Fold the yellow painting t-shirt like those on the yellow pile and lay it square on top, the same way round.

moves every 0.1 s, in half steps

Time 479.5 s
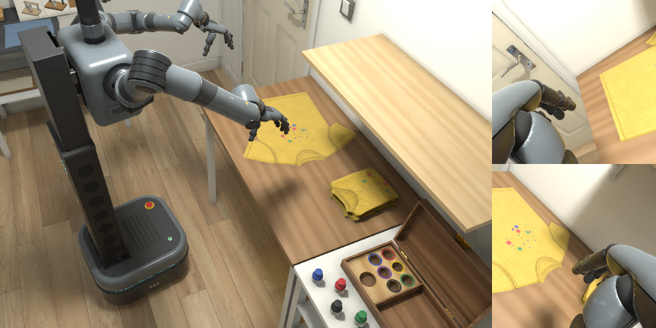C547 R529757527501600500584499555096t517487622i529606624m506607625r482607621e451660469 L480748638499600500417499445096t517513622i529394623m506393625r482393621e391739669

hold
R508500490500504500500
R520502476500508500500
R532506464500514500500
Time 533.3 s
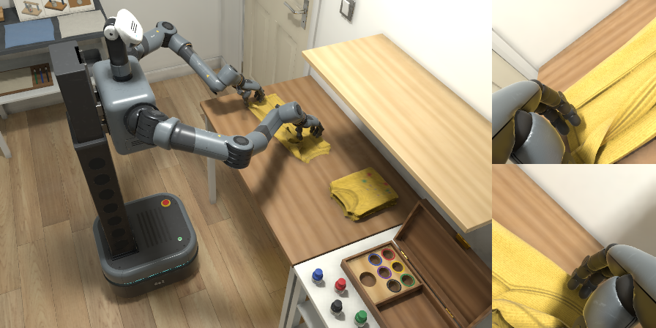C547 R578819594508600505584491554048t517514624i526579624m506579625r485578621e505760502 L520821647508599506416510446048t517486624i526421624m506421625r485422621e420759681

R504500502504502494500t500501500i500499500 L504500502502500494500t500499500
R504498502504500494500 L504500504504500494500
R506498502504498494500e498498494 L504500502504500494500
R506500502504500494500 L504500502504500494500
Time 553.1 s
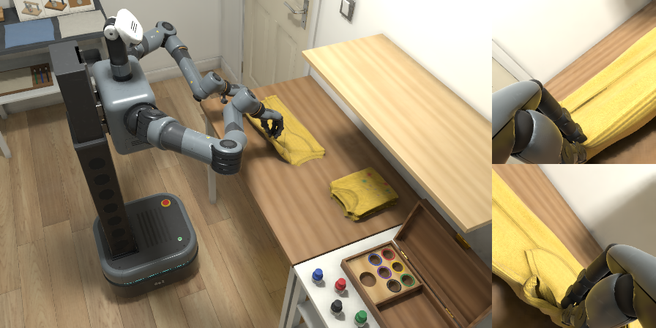C547 R539800574515598484588494547000t516539624i524551625m506552626r487548621e497742479 L509814631519597512415522452000t515463624i524450625m506450625r487452621e419759682

R522494512496500510500 L512494508492502514500
R524494512496498510500 L514494508492502514500
R526496512496498510500 L514496508490504514500
R526498512496498512500e512494526 L514496508490504516500
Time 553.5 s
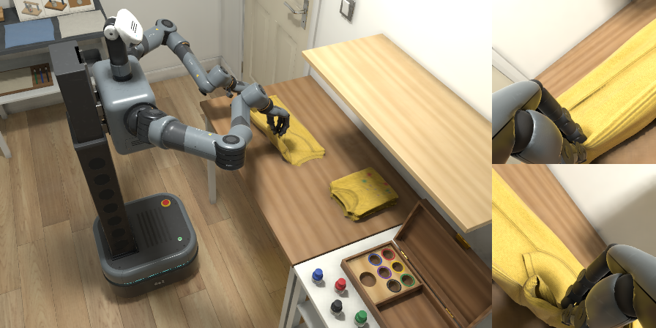C547 R544799576508598481588502548000t516539624i524551624m506552626r487548621e499742484 L512813633509600505412510453000t515463624i524450625m506450625r487452621e420756682

R526500514496496512500e512492528 L514498508492500518500
R526500514496494512500 L516498508492500516500
R526506514496494514500 L516502508490500516500
R528506514498496514500 L518502508490500518500
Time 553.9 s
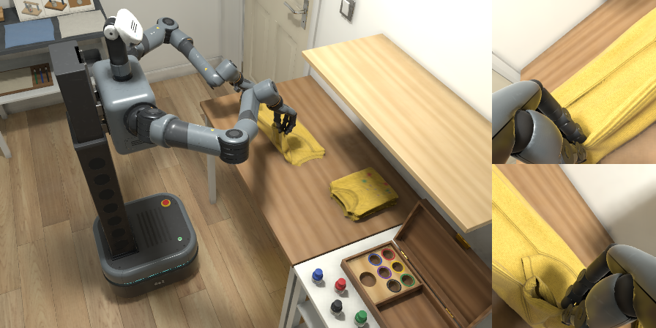C547 R550799579498598478585513551000t516539624i524551624m506552626r487548621e502741490 L515814634496600497412495453000t515463624i524450625m506449626r487452621e423754680

R528508514498496514500 L516504510492500518500
R528510514496494514500 L516506510492500518500
R526512514496494512500 L516506508492500518500
R524514512498496512500 L514506508492500516500
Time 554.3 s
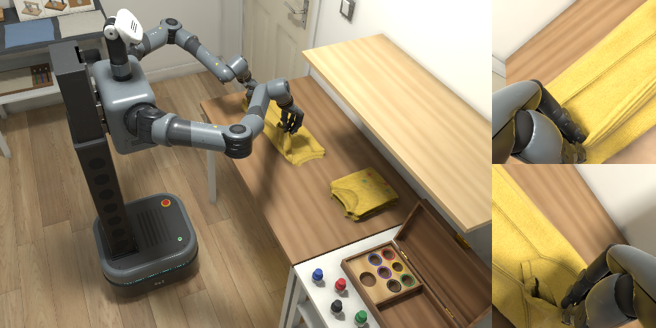C547 R555802582489596475581524553000t516539624i524551624m506552626r487548621e505743498 L518815636481598491413479455000t515463624i524450625m506449626r487452621e428753678

R524516512498496512500 L512508508492500516500
R522518510498494512500 L512508508492498514500
R518520510498494512500 L512508506494500512500
R516522508498496510500 L510510506494500512500
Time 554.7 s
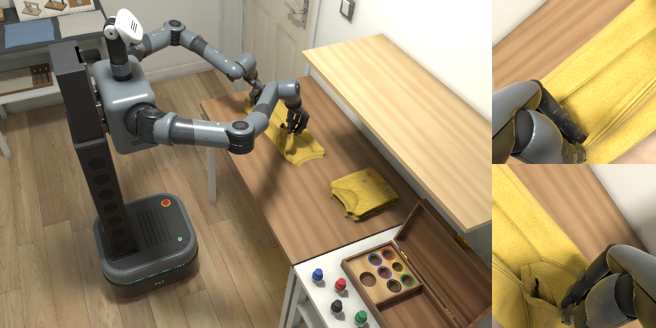C547 R560806585480594473576532556000t516539624i524551624m506552626r487548621e506745505 L520817637470594485417467456000t515463624i524450625m506449626r487452621e432753675

R516522506498496510500 L510510506494500512500e520496486
R514522506498494510500 L510508506494500512500
R512522506500494508500 L508508504496500510500
R510522506500496508500 L506510504496500510500
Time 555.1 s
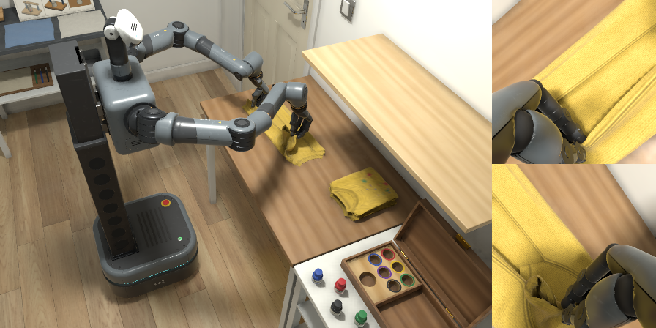C547 R563811586474592471571539558000t516539624i524551624m506552626r487548621e507748511 L522819638462590480420457458000t515463624i524450625m506449626r487452621e436753672

R510522506498496508500 L506510502496500510500
R510522506498496508500 L506508502496500508500
R508520504500496508500 L504508502496500508500
R506518504500496506500 L504508504496500508500
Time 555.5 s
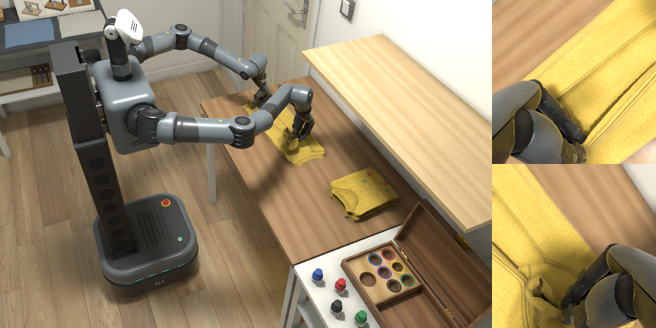C547 R565815587470590469567543560000t516539624i524551624m506552626r487548621e507751518 L523821638456587478423451460000t515463624i524450625m506449626r487452621e439754669

R506518504500496506500 L504506502496500506500
R506516502500498506500 L504504502496498506500
L502504502
R500502500
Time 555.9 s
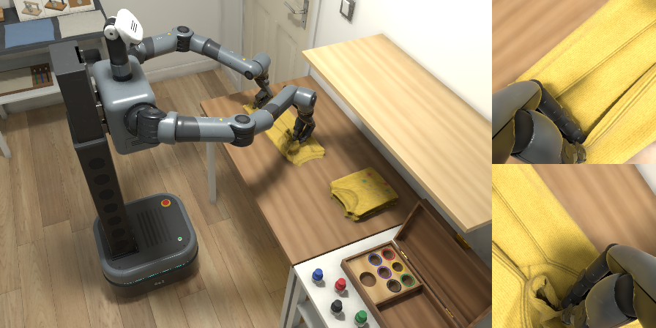C547 R566819588466589468564546561000t516539624i524551624m506552626r487548621e507753522 L523822639452584475426446461000t515463624i524450625m506449626r487452621e441755667

hold
hold
hold
hold
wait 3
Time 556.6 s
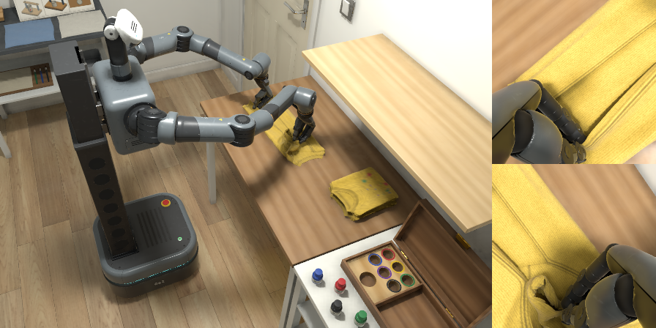C547 R566819588466589468564546561000t516539624i524551624m506552626r487548621e507753522 L523822639452584475426446461000t515463624i524450625m506449626r487452621e441755667

hold
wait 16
R500500500498498502500
R504500502 L502500500
R506500506 L502500502500500502500
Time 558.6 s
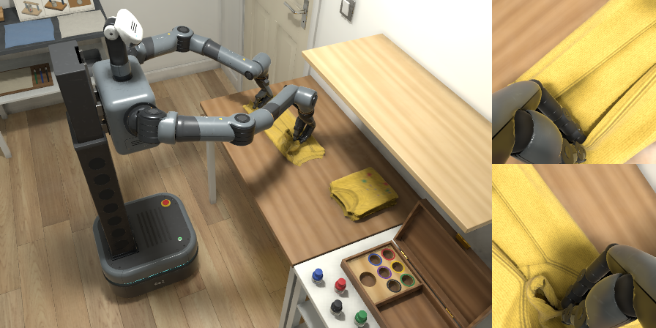C547 R566819588466588467563547561000t516539624i524551624m506552626r487548621e507754523 L524822639452584475426446461000t515463624i524450625m506449626r487452621e441755667

R506500506 L502500502
R508502506498500500500 L502500500498502502500
R510502508 L502502500
R510502508498500502500 L504502502500500502500
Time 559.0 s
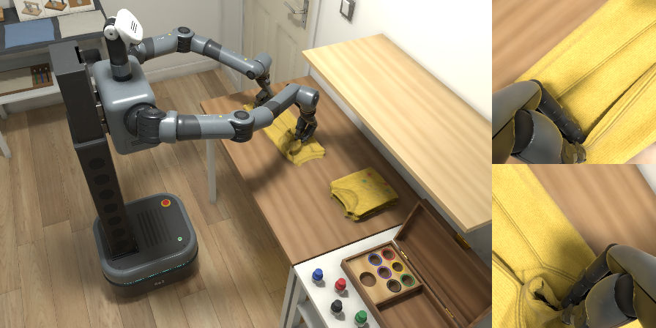C547 R568819590465588467563548561000t516539624i524551624m506552626r487548621e506754528 L524823639450583474426444462000t515463624i524450625m506449626r487452621e442756666

R510502508 L504502504
R510502508 L502500502500500502500
R510500508498498500500 L502500502
R510500508 L502500502
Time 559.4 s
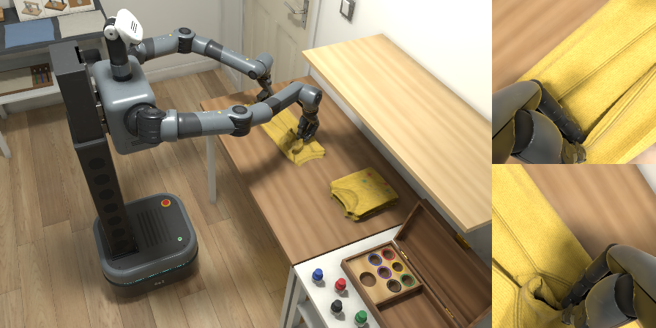C547 R570819591465587466562549561000t516539624i524551624m506552626r487548621e504755536 L525823640449582474427443462000t515463624i524450625m506449626r487452621e443756665

R508502508498500502500 L502502502498500502500
R506500504
R502500502
R500500500
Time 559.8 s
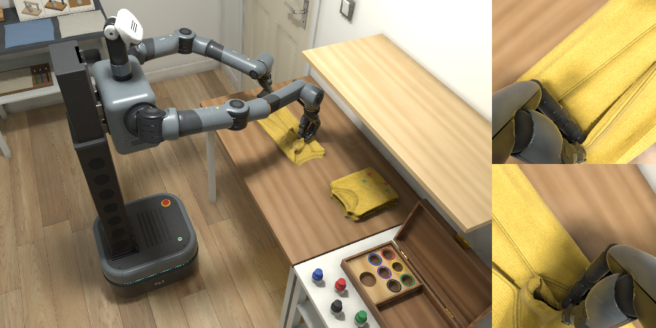C547 R571820592464586465562550560000t516539624i524551624m506552626r487548621e501755544 L525823640449582473428442462000t515463624i524450625m506449626r487452621e444756664

hold
hold
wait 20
R500498500 L500498500t507461479
Rt505530485i499485493m500490494r500503500 Lt506468485i499518491m500509494r500497500
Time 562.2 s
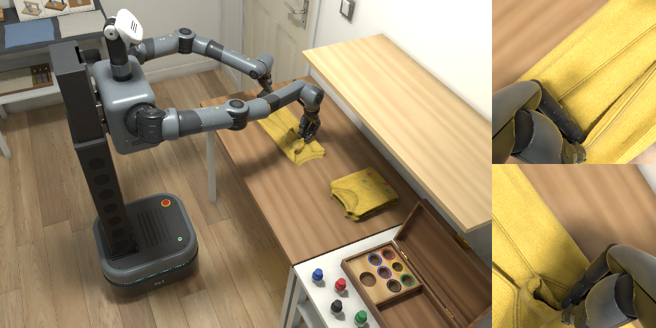C547 R572819592464586465562550560000t516539624i524551624m506552626r487548621e501755544 L525823640449582473428442462000t515463624i524450625m506449626r487452621e444756664

R502498500t502510495i500500498m500503498r499508500 L500498500t503488495i500502498m500497498r499489501
R502498500t501491499i501516501m500511498r498518501 L502498500t502506499i501489500m500489498r499486500
R500496502t501486500i502517501m500512498r499514500 L502496502t502510500i501488499m500488499
Rt500482501i501515500m500514499 Lt502513501i501485500m500487500r499492499
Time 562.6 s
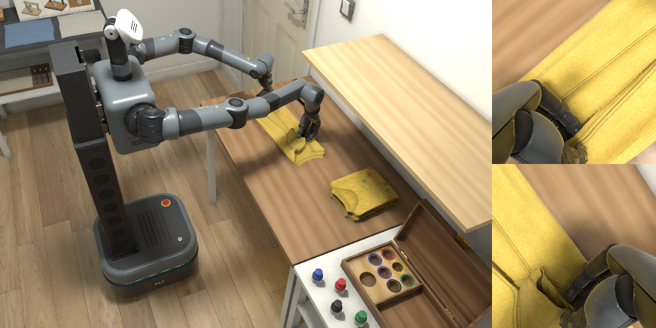C547 R572819592464586465562550560016t517531623i525566625m506562624r486563621e500755546 L525822640449582473428442462012t517468623i525440624m506438624r486439621e444756664

R500496500t500490501i501506500m500508501r499506500 L500496500t500508501i501491500m500493501r500495500
Rt500497501i500500499m500503501 Lt500503500i500496500m500498500
Rt500501500i500498500r500503500 L500498500i500501500r500498500
R502496502 L500496502t500499500m500501500
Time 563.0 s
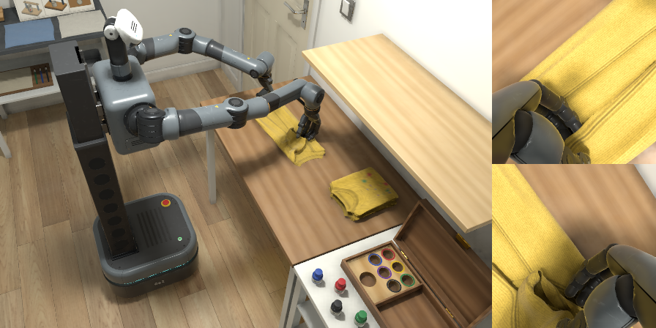C547 R572819592464586465562550560025t517525624i525568625m506568625r486568621e500755546 L525822640449582473428442462022t517472623i525434624m506434624r486435621e444756664

R506488502504502496500 L502490502502500494500
R502484502508502490500e536484412 L502484500506500490500
R500484494508504488500e532482410 L500482496506500488500
R498484494508504490500e518486434 L500482498506500488500
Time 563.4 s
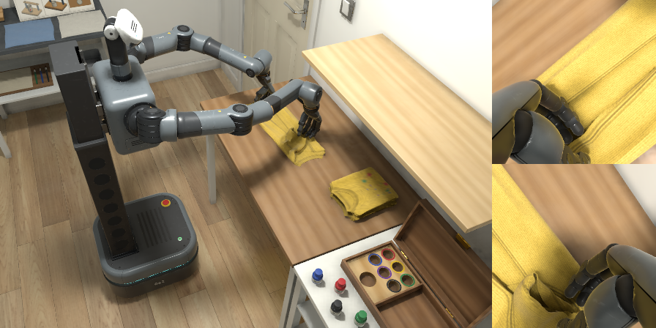C547 R573815592469590470566543561025t517526623i525567625m506568625r486568621e505752534 L526819640455586477424449460021t517472624i525435625m506434625r486434621e442754667

R498484498510504490500e514488444 L498484502506500488500
R500484500510504490500 L500482502506500488500
R498482498512504488500 L496480498508500484500
R494478496516506484500 L494478494510500480500
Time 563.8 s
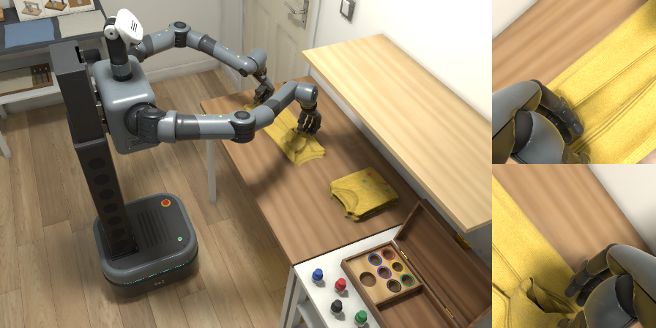C547 R573812593477595478572531562025t517526623i525567625m506568625r486568621e507750522 L526815640465592482419461457021t517472624i525435625m506434625r486434621e438752670

R492476494516508482500 L492478496510500480500
R492476494516506482500 L490478496510500480500
R494478496516506482500 L492478496510500478500e476484520
R494478496516506482500 L492478494510500478500e476488518
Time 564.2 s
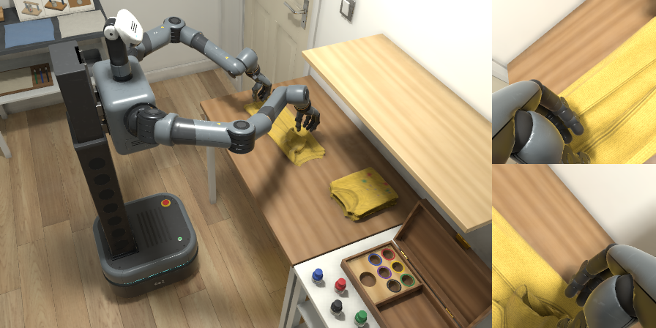C547 R572807592489599490577515561025t517526623i525567625m506567625r486568621e507748507 L525810640479597489414477455021t517472624i525435625m506434625r486434621e432750675

R494480494516506482500 L492478494510500480500
R494480496514506484500e492490458 L492480494510500482500
R494488498508504490500 L494488498506500488500
hold
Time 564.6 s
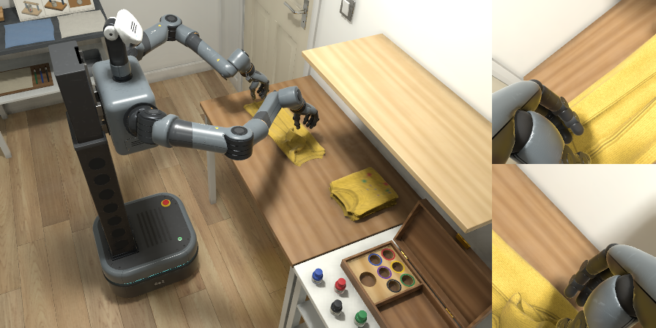C547 R571803592500600500581500559025t517526623i525567625m506567625r486568621e505746499 L524806639493600496412492453021t517472624i525435625m506434625r486434621e428749678

hold
hold
Rt498491500i499493500m500508500r499508500
Rt497482500m500511501r499514501
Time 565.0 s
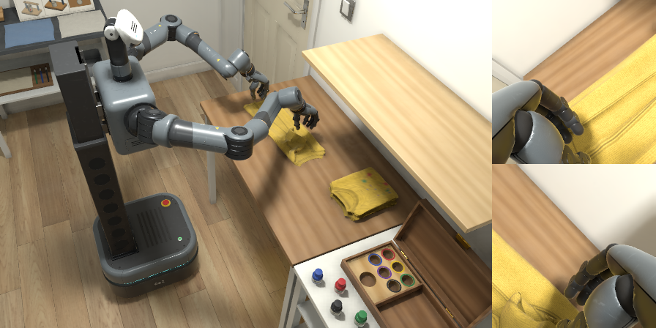C547 R571803592500600499581500559026t517525624i525566625m506569625r485569621e505746499 L524807639493600496412491453021t517472624i525435625m506434625r486434621e428749678

Ri499493500m500516503r499516502
Ri500495500m500516502r499516501
Rm500516501r499516500
Rm500517500r499516498
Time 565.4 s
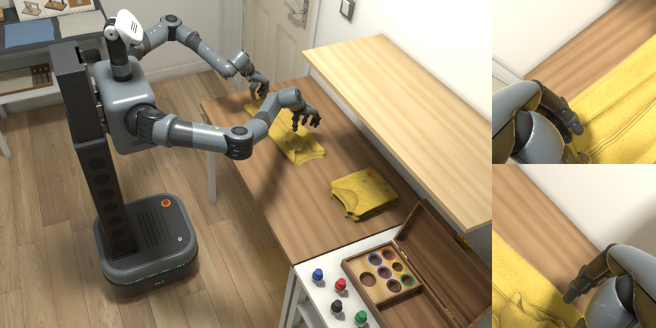C547 R571803592500600499581500559049t514508623i524558625m506591627r483592623e505746499 L524807639493600496412491453021t517472624i525435625m506434625r486434621e428749678

Rm500517499r498516497
Rm500517498r498516496
Rm500517497r498516495
Rm500517495r498516494
